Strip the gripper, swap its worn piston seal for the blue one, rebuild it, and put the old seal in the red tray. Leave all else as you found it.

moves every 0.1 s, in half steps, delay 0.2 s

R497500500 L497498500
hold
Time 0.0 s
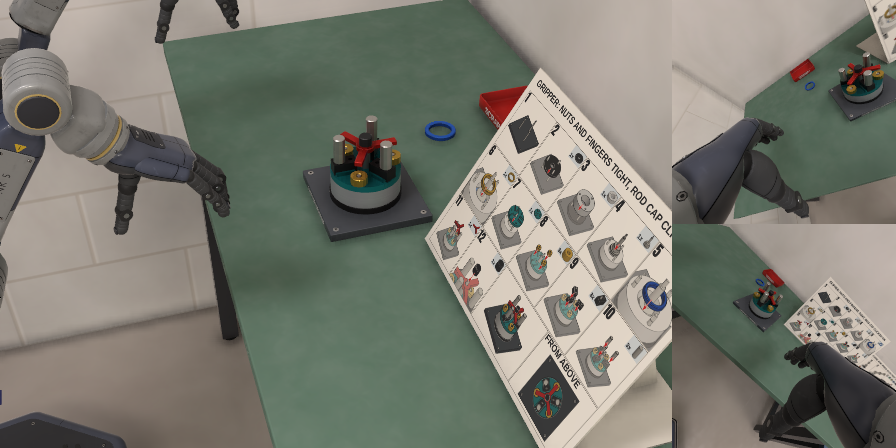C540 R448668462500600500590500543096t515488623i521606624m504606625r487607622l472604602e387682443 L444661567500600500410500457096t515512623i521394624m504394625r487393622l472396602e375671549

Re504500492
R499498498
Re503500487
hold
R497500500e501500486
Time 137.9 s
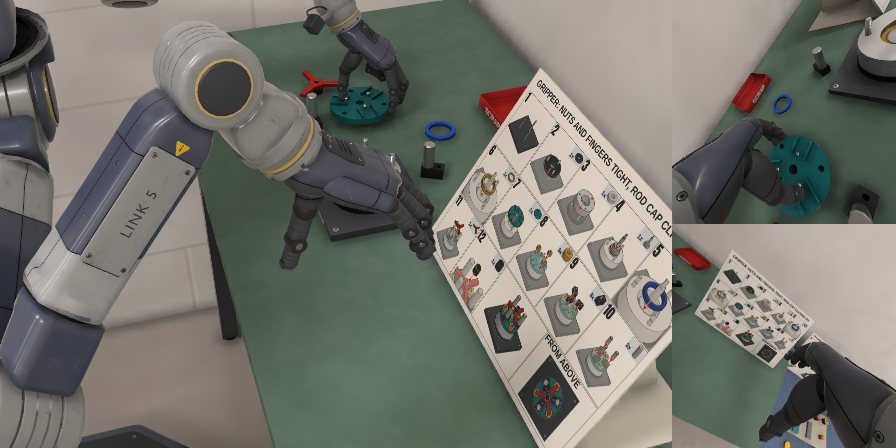C540 R503634406500600500596500528096t515488623i521606624m504606625r487607622l472604602e436635358 L511708590490599502404490525073t516496625i524407626m506408625r490458556l478458551e416648585

Lt500503500i500497500m500497500
Lt500503500i500496500m500496500
Lt499510499i500494500m500492500r500500503l501502503
Lt498511499i500495500m500494500r500501504l501503504
Lt497511498i500498500r500502507l500502504
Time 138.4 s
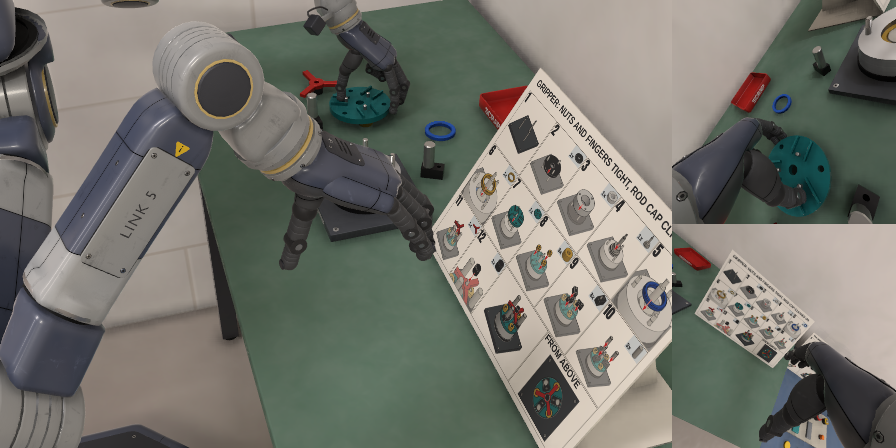C540 R503635406500600500596500528096t515488623i521606624m504606625r487607622l472604602e436635358 L511708589489599502404489524081t517500624i524403626m506405625r490458556l478458551e416648585

Lr500500504
Lr500500504l500500502
Lt498501500r500500502
Lt498499500r500500502l501500502
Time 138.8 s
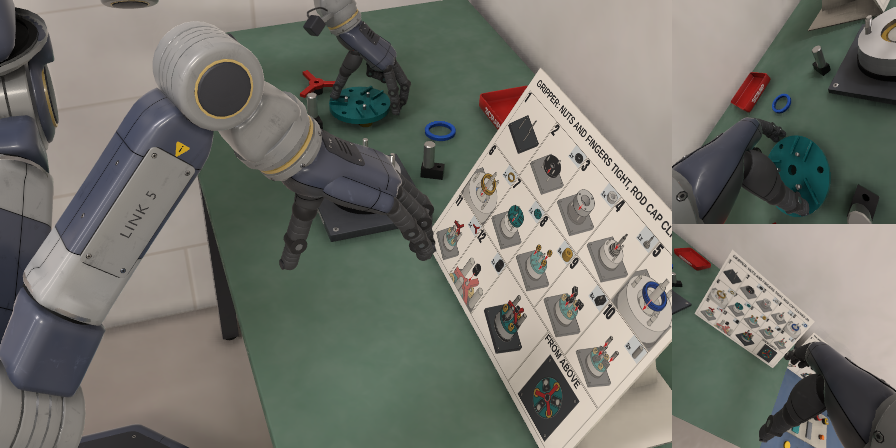C540 R503635406500600500596500528096t515488623i521606624m504606625r487607622l472604602e436635358 L511709589489599502404489524096t516511623i524399626m506399625r490459562l478460555e416648585

Lt498498501r500500502
Lt499497501r500500502l500500502
L497496500t499496501
L499478498t499496501r500501501l500500502
L497462497t500493502i500504500m500504500
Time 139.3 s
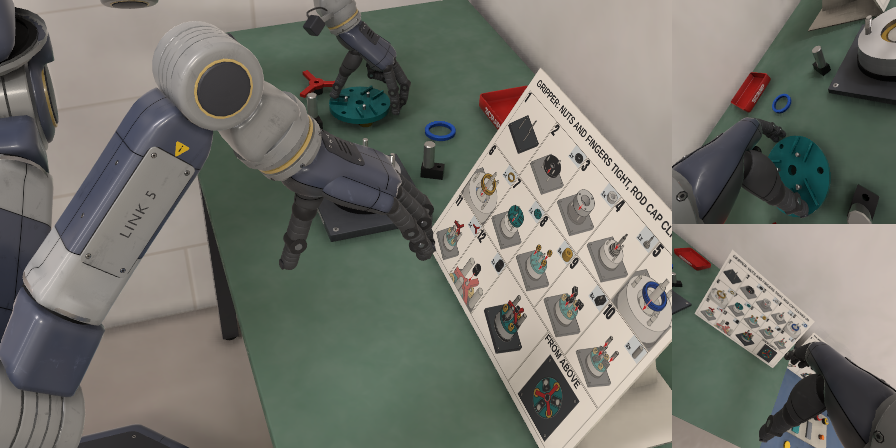C540 R503634406500600500596500528096t515488623i521606624m504606625r487607622l472604602e436635358 L511709589490599502404489524096t514511623i524399626m506399625r490459565l479460558e416648585

L496456483500498497500t501487501i500512500m500512500
L496460464500494497500t501488500
L495470450499494496500i500510500m500512500e487500506
L495478444501494494500t500494499i500511500m500512500
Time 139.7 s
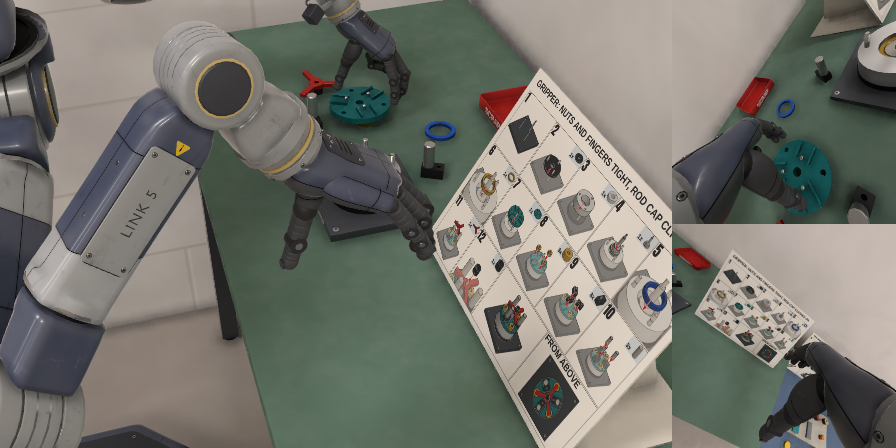C540 R503634406500600500596500528096t515488623i521606624m504606625r487607622l472604602e436635358 L511702588491600502403490524085t514504625i524404626m506403625r490460566l478460559e414647586

L496480441501494494500t500490500i500511500m500512500
L494480443498492494500t500489500i500510500m500512500
L493480441498492494500t500489500i500512500m500512500
L493482441499494496500t500490500i500511500m500507500
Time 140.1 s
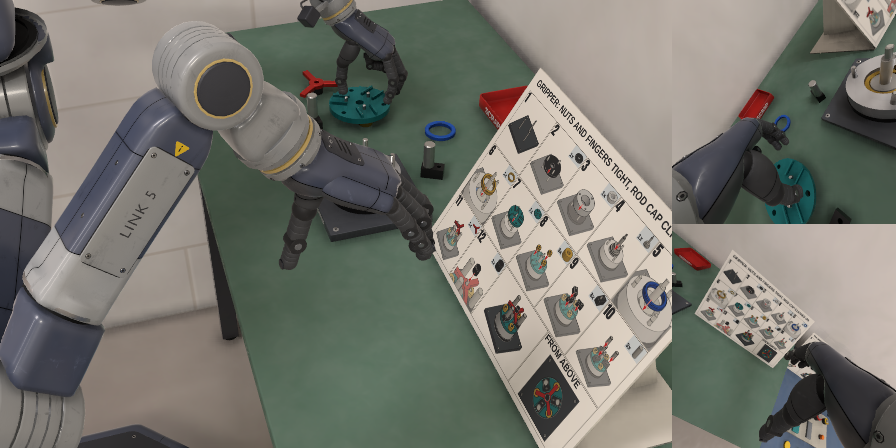C540 R503634406500600500596500528096t515488623i521606624m504606625r487607622l472604602e436635358 L511697576494600502402494519058t515492625i524419626m506419626r490460566l478460559e411648587

L494480443499494496500t500490500i500507500m500506500
L496480441498494494500t500498499i500503499m500503499e503506495
L496480441499494493500t501488497i499508498m500509497r500500498l501500498
L494480443501494494500t500499500i500501500m500501500r499500500l500501500
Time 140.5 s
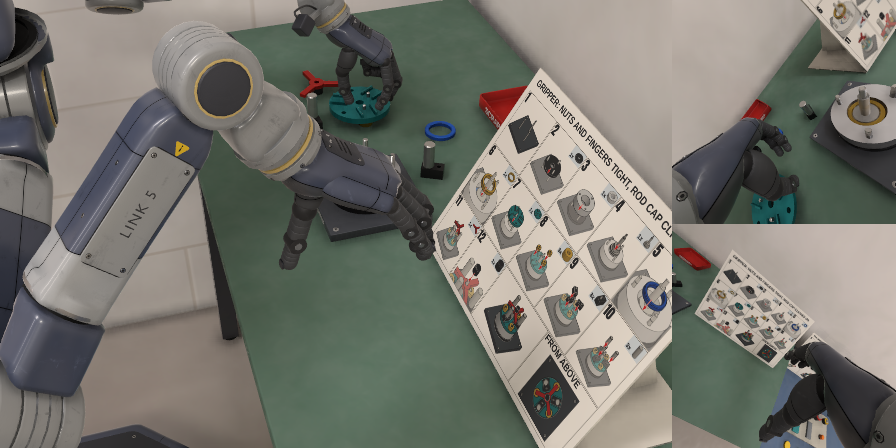C540 R503634406500600500596500528096t515488623i521606624m504606625r487607622l472604602e436635358 L510692563498600501401498513033t515479625i524431626m506430626r490460566l478460559e410651585

L494480443499492496500t501488498i499506499m500505499r500500499l500500499
L494482443498492494500t500502502i500497501m500497502r500500501l500500501
L494482443498494494500t500501501m500498501
L494480443501494494500e518504488
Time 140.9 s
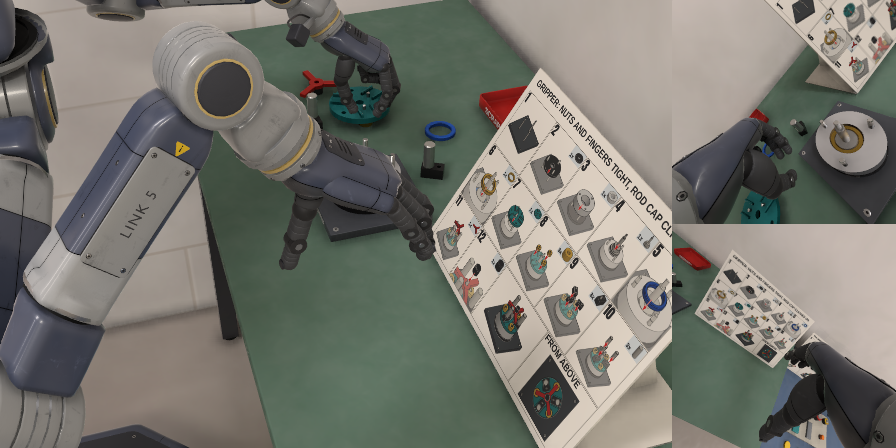C540 R503634406500600500596500528096t515488623i521606624m504606625r487607622l472604602e436635358 L510688551503600501400502508023t515472624i523435625m506435625r490460565l478461559e411653583

L494480443501494494500e523502487
L494482445499494496500e523506484
L494486448499492496500e523510481
L495490453501492494500e520508481
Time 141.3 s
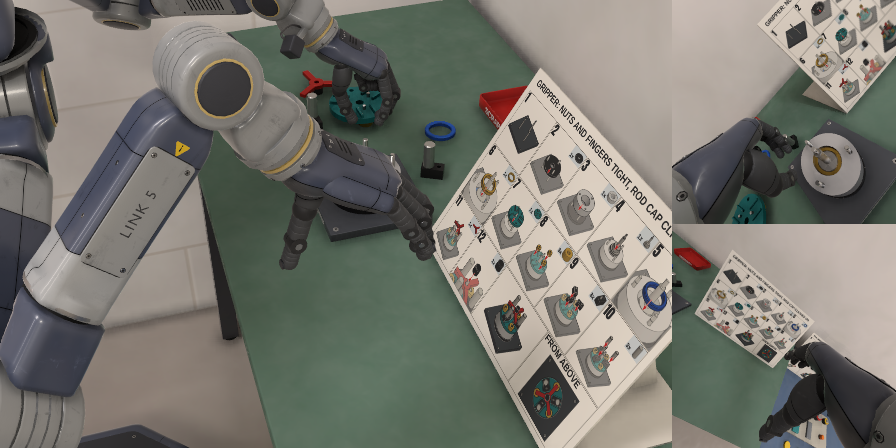C540 R503634406500600500596500528096t515488623i521606624m504606625r487607622l472604602e436634358 L509684538507600500400507503025t515473625i523433625m506433625r490460566l479461559e415655580

L495494468499496496500e513504487
L497498487
hold
hold
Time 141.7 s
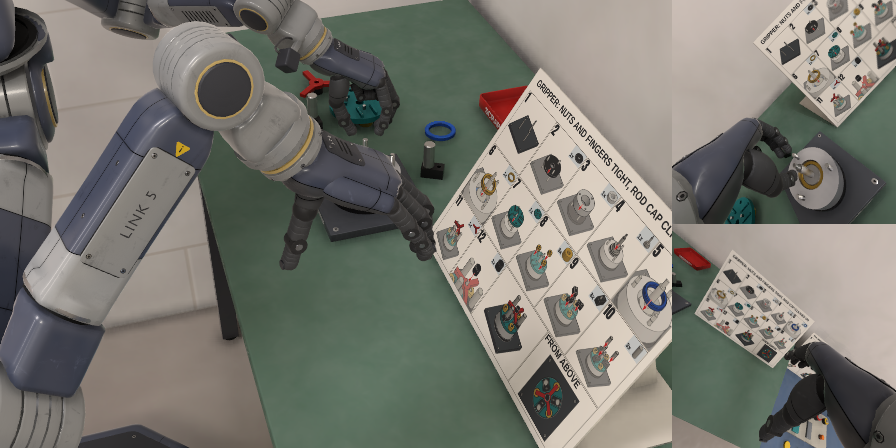C540 R503635406500600500596500528096t515488623i521606624m504606625r487607622l472604602e436634358 L509682528511599500401511498025t515473625i523433625m506433625r490460566l479461559e419656576

hold
hold
L496516501
L497534503
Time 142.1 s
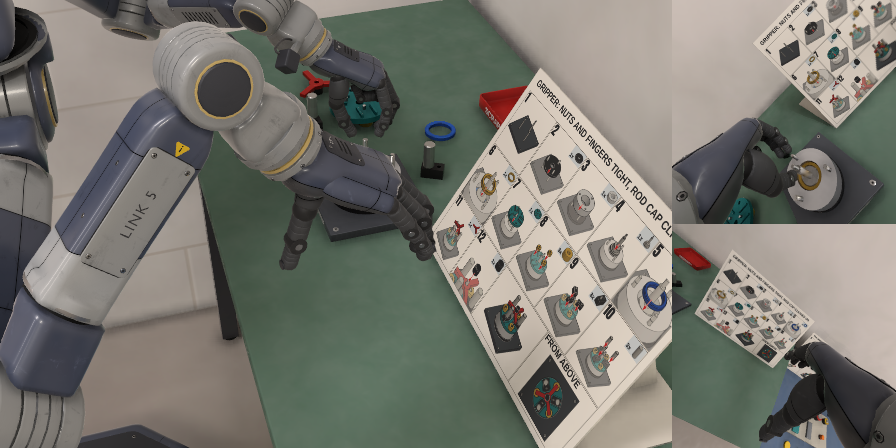C540 R503635406500600500596500528096t515488623i521606624m504606625r487607622l472604602e436635358 L509682528511599500401511498025t515473625i523433625m506433625r490460566l479461559e419656576

L497540503
L497534503
L497528500
L498520501
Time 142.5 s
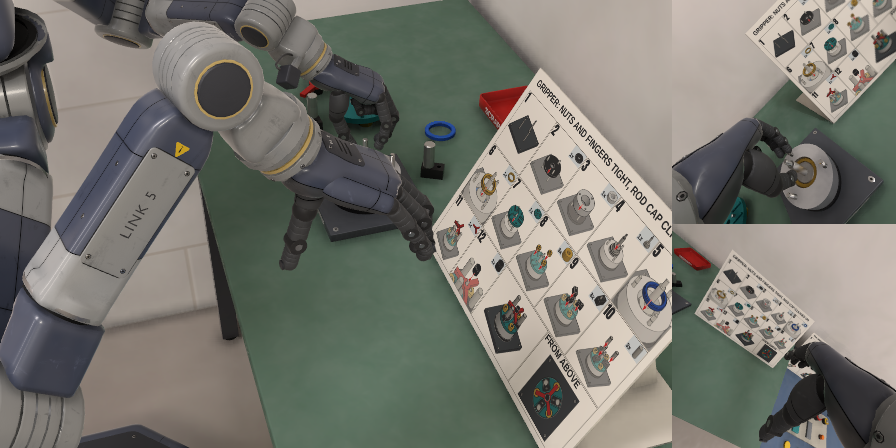C540 R503635406500600500596500528096t515488623i521606624m504606625r487607622l472604602e436635358 L509689528510599500401510498025t515473625i523433626m506433625r490460566l479461559e416659574

hold
hold
hold
Lt500494500i500505500m500505500
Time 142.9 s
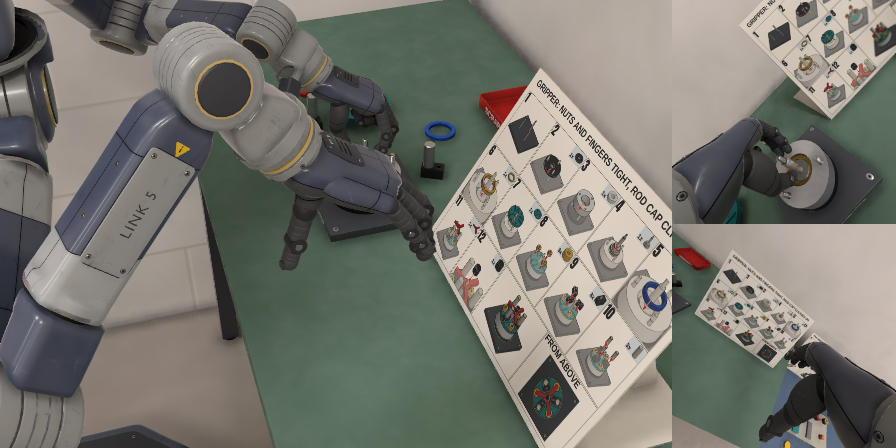C540 R503635406500600500596500528096t515488623i521606624m504606625r487607622l472604602e436635358 L509693528511599500401511498025t515473625i523433625m506433625r490460566l479461559e414661573

hold
Li500506500m500506500
Lt500495500i500506500m500506500
Lt500495500i500506500m500506500
Li500506500m500506500
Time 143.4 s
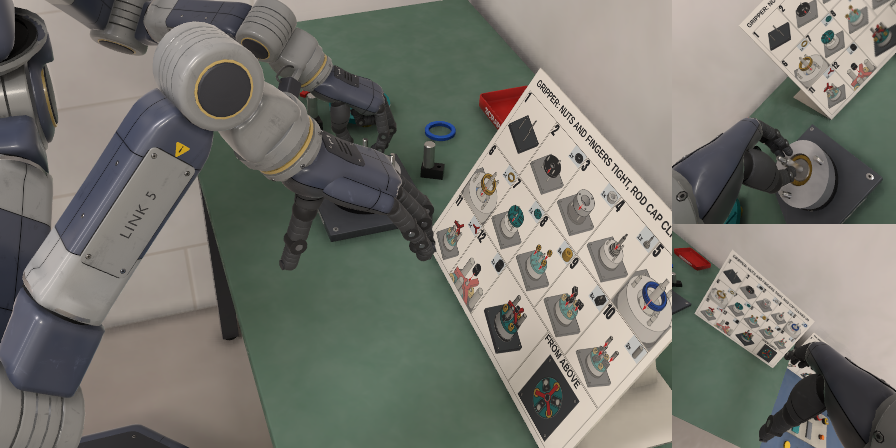C540 R503635406500600500596500528096t515488623i521606624m504606625r487607622l472604602e436635358 L509693528511599500401511498014t515467625i523439626m506438626r490460566l479461559e414661573

Lt500500499i500506500m500503500
Lt500497499i500502499m500502499
Lt500491497i499503498m500504497r500500499
Lt501485496i499504498m500506497r500500497l500500497
